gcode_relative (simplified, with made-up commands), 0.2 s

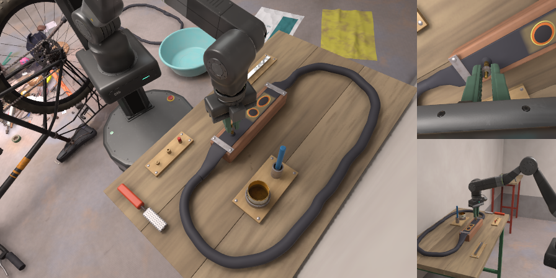R 674 115 894, 0 0 -100, 19 98 0, 12. Camera 995 -108 1462, -48 23 -84, 57 82 -11

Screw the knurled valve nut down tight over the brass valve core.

G91 G1 X0.2 Y-0.1 Z0.1 A-0.1 B0.0 C-24.6 S0.2
